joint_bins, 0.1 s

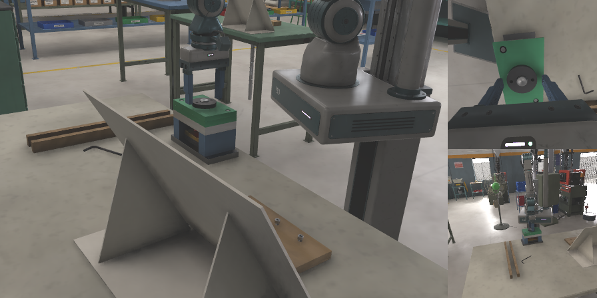R joints 2 20 8 136 -6 24 -100, 399 31 958, 0 0 -100, 93 36 0, 74. Torso joints 590. Base. Camera 620 1087 1294, -23 -89 -40, -97 24 3

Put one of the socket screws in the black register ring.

119 127 129 128 128 130 139 172 128 128 128 128
